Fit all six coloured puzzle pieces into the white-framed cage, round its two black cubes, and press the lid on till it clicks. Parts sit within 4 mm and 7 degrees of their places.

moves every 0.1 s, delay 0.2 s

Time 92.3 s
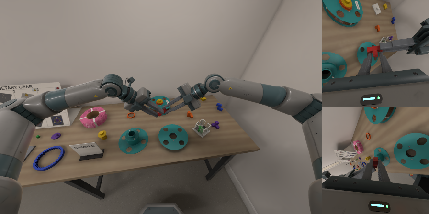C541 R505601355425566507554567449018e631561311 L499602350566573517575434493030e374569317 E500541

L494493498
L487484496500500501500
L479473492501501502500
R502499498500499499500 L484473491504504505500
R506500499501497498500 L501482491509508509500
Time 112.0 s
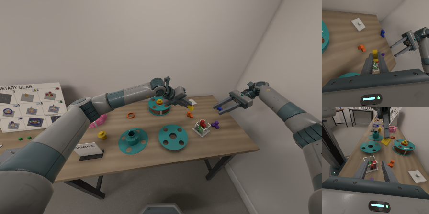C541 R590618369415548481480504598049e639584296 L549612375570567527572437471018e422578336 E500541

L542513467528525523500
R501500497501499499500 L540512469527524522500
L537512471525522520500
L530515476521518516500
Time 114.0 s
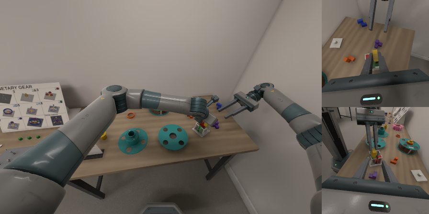C541 R595620366416550479475500597049e639583295 L573626357552577537558500418018e453568338 E500541

L499506499
L499506499
L499506499
L499507499
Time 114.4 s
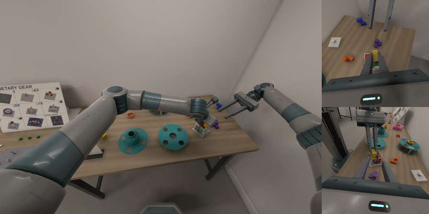C541 R595620366416551479475500597049e639583295 L573628357552577537558499418018e453570338 E500541

L499507499
L499507498
L499507498
L499507498
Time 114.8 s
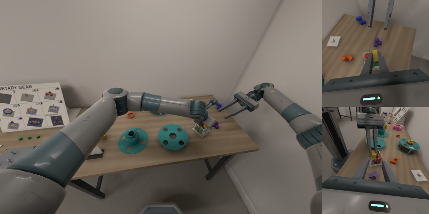C541 R595620366416551479475500597049e639583295 L573631357552577537558500418018e453572337 E500541

L499506499e504503499
L499506499e504502499
L499505499
L499504499
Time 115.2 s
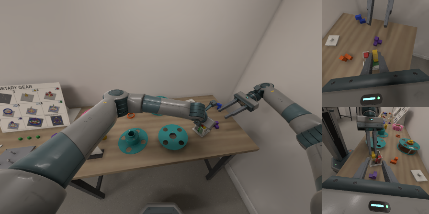C541 R595620366416551479475500597049e639583295 L573633356552577537558499418018e453573337 E500541

L499503499
hold
hold
hold
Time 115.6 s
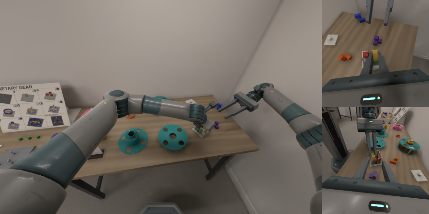C541 R595620366416551479475500597049e639584295 L573635356552577537558499418018e453574337 E500541

hold
R498498499500500500516 L499499499500500500510
L499499499500500500505
hold
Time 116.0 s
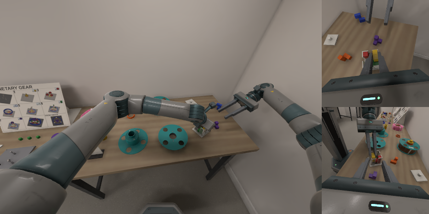C541 R595620366416550479475500597061e639584296 L573635357552577537558500418028e453574337 E500541

R499499499
R501500501500502500500 L499496499
R504501505500505499500 L499491499
R510503514499511496500 L499482499
R518506525499518494500 L498471498
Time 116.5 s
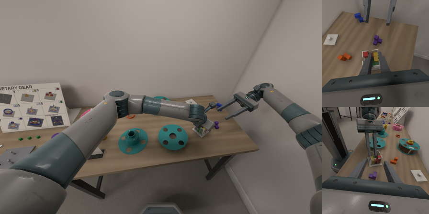C541 R595620366416550479476500597065e639584295 L573635357552577537558499418023e453574337 E500541

R528509539498527491500 L495463496
R538513551498535490500 L492460493
R545515560498542490500 L490464493e492474504
R551516565499546491500e510494490 L491472493e494479502
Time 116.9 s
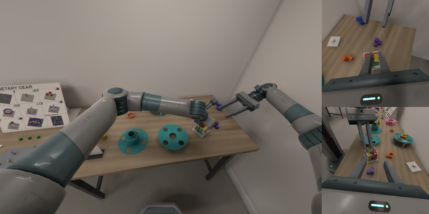C541 R601623375417555494495503600065e641582294 L572627356552577537558500418023e452568338 E500541

R552516566500547492500e509497489 L493481495e496486501
R552514563501547494500
R545515556502541496500
R533519547502533497500
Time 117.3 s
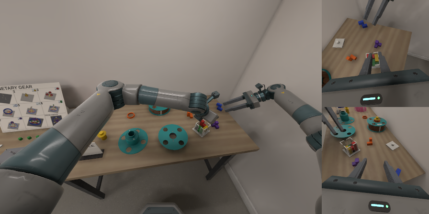C541 R616627394428563530541503591065e644580291 L570618354552577537558500418023e450562339 E500541

R520521535502523498500
R508521523
R500516512
hold
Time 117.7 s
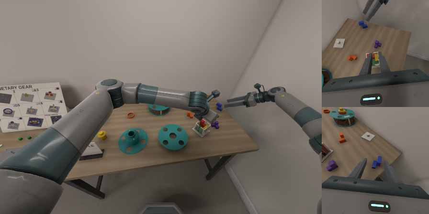C541 R626633409444564552569501572065e643583291 L570618354552577537558500418023e450562339 E500541

R498504501
hold
hold
hold
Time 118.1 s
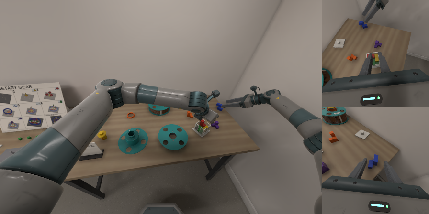C541 R626637411446564555571500570065e642584291 L570618354552577537558500418023e450562339 E500541

R496502503500501500468
R492507507
R488512511
R485515514
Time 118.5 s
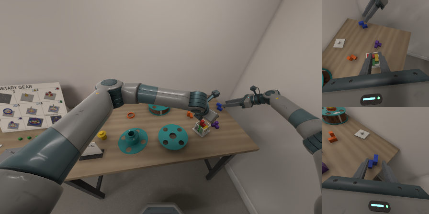C541 R626638412447564555572500570033e642585292 L570618354552577537558500418023e450562339 E500541

R486514514
R488511511
R492507506
hold
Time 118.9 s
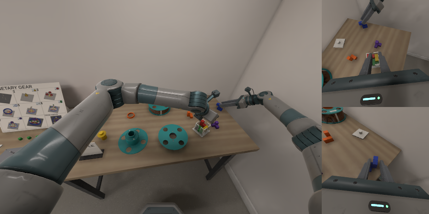C541 R622643416446564555572500569033e637587297 L570618354552577537558499418023e450562339 E500541

hold
hold
hold
R498498499500501500481 L499499499501500500540
L499499499501500500540
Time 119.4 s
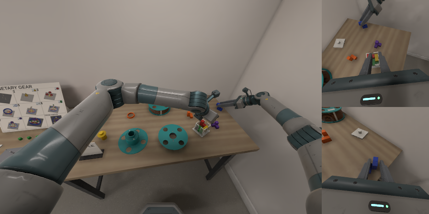C541 R621644417447564555572500569033e636587298 L570618354552577537558500418023e450562339 E500541

L499499499500500500540
L499498499500500500500
hold
R499498498501500500494
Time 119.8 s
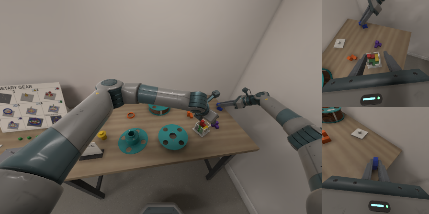C541 R621644417447564555573501569019e636587298 L570618354552577537558500418065e450562339 E500541

R499494498 L497498499499500500500
R499488498 L493497501496499499500
R496478497502498498500 L486495504491498497500
R490467495505495496500 L476493508485497494500
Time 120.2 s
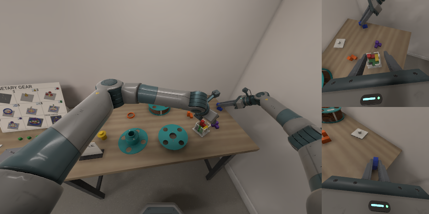C541 R621644417447564556573500569019e637587297 L570617354552577537558500418065e450562339 E500541

R479463489510489492500 L463490512477496492500
R466467482517482487500 L452485516470494489500
R453473476524476482500 L444481519464493488500
R447478472528472480500 L439478521460492486500
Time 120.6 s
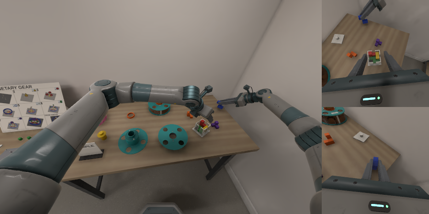C541 R618635416447563556568492573019e642584292 L562616357555580525560483422065e437564339 E500541

R444479471529471479500 L437475523458492485500
R443480470529470478500 L436474524457492484500
R442480470529470478500 L435473524456492484500
R442480470530469478500 L435472524456492484500
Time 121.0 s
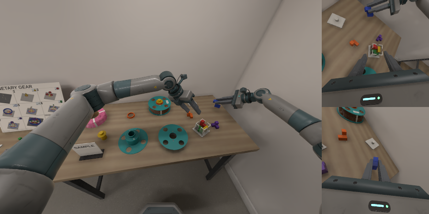C541 R602628408444559558540458581019e648585283 L544610364565576497561446443065e419571337 E500541

R443480469530469478500 L438472523458492485500
R443481469530470478500 L442473522461493486500
R443481469529470478500 L452477518466494488500
R443481469529470478500e500499500 L466484513472495490500
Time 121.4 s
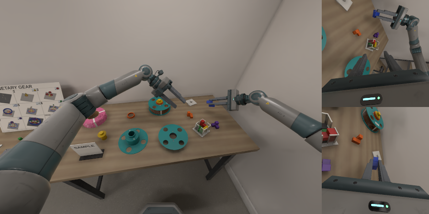C541 R585623399440555558501428570019e650585278 L525602373577557472554418480065e411578333 E500541

R443481469529470478500 L483491506480496493500
R443481469530470478500 L498498500
R443482469530470478500 L505501496
R443482469530470478500
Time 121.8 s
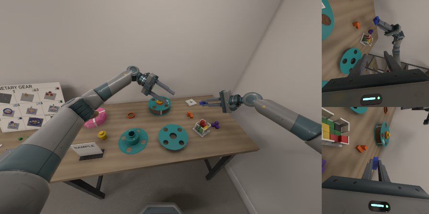C541 R568618391435553555464415539019e651585278 L515597377584539462545411508065e410582332 E500541

R443482469529470478500
R442482469529470478500
R443482469529471478500
R446483470528472479500
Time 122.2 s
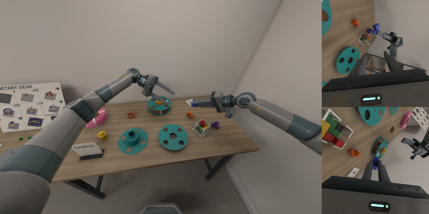C541 R551612382431552550438421497019e648585282 L516598376584538462545411511065e411582332 E500541

R452484473525475481500
R459487476522478484500
R468490481517483487500
R477493487512487491500
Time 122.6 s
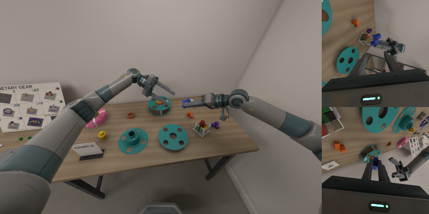C541 R535608373429554545430443457019e645585288 L516598376584538462545411511065e411582332 E500541

R485494492508492494500
hold
R496498497
hold
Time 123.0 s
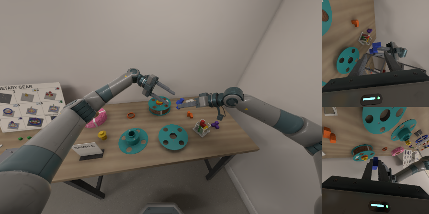C541 R528606369429556542431457441019e643585291 L517598376584538462545411511065e411582332 E500541

hold
hold
L504502496500500499464
L510505494
L517508491
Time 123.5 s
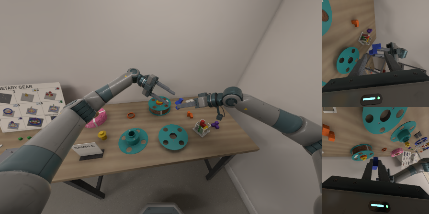C541 R527606369429556542432459440019e642585291 L516598376584538462545411511065e411582332 E500541

L521509490500501499500
L520508491
L517507492
hold
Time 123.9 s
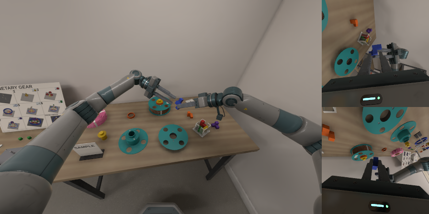C541 R527606369429556542432458440019e642585291 L522600374584537461544411511029e414585332 E500541

L505502496
hold
hold
hold
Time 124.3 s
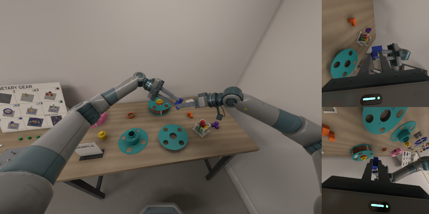C541 R527606369429556542432458440019e642585291 L525602373584537461544411511029e415586332 E500541

hold
hold
L499498499500500500486
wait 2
L499499499500500500494
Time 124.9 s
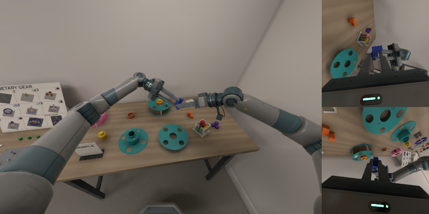C541 R527606369429556542432458440019e642585291 L525602373584537461544411511019e415586332 E500541

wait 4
L498499499
hold
hold
R499499498500500500511
hold
hold
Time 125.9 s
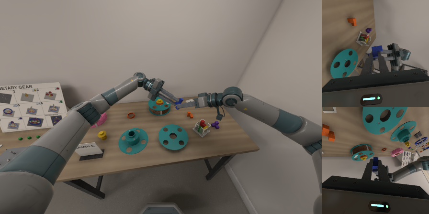C541 R527606369429556542432458440030e642585292 L525602373584537461544411511019e415586332 E500541

hold
R502497498
R506493495
R516486490
R528478483498501500500e521479479
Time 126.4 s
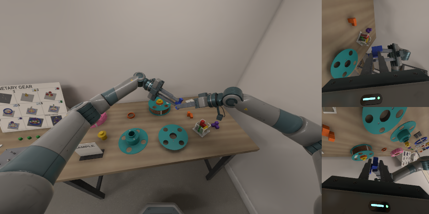C541 R528605369429556542432458440030e643585291 L525602373584537461544411511019e415586332 E500541

R539478480492504501500
R547485481481508502500
R548498486471513504500
R544510493463516505500
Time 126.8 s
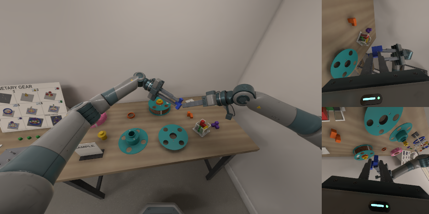C541 R538600364430558541430454445030e650578283 L525602373584537461544411511019e415586333 E500541

R539518497459518506500 L500500499501500500500
R536522499458519506500 L503502497504501501500
R535523499457520506500 L510505495509502504500
R535523499457520506500 L518508491515504507500
